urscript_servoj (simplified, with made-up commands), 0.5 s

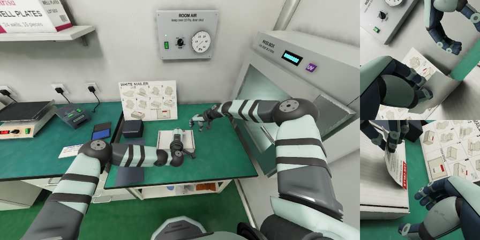R joints 113 33 33 81 8 -21 -69, 598 -193 923, -5 6 -100, 72 69 1, 44, tips 13 11 104, 18 68 106, 3 68 105, -10 68 102. L joints 84 6 59 95 -11 79 -74, 564 -83 928, 64 -9 -76, -74 16 -65, 0, tips 12 -35 104, 18 -45 105, 3 -45 105, -11 -42 102. Torso joints 757. Base. Camera 135 -15 1492, 69 -12 -72, -17 -99 0
right: servoj([1.9774, 0.5798, 0.5803, 1.4192, 0.1483, -0.3600, -1.2001])
right: rq_move(116)
right: set_thumb([0.013, 0.011, 0.104])
right: set_index([0.018, 0.068, 0.106])
right: set_middle([0.003, 0.068, 0.105])
right: set_ring([-0.010, 0.068, 0.102])
left: servoj([1.4730, 0.1004, 1.0219, 1.6641, -0.1909, 1.3711, -1.2855])
left: rq_move(255)
left: set_thumb([0.012, -0.035, 0.104])
left: set_index([0.018, -0.045, 0.105])
left: set_middle([0.003, -0.045, 0.105])
left: set_ring([-0.011, -0.042, 0.102])
set_torso([0.757])
set_base([0.000, 0.000, 0.0000])

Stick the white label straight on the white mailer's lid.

right: servoj([1.8977, 0.5286, 0.5833, 1.2938, 0.0935, -0.4556, -1.2542])
right: set_thumb([0.013, 0.012, 0.104])
right: set_ring([-0.011, 0.069, 0.102])
left: servoj([1.4698, 0.0328, 0.8684, 1.6601, -0.2586, 1.4251, -1.1973])
left: set_thumb([0.013, -0.042, 0.102])
left: set_index([0.018, -0.041, 0.104])
left: set_middle([0.003, -0.042, 0.104])
set_base([0.000, 0.000, 0.0003])
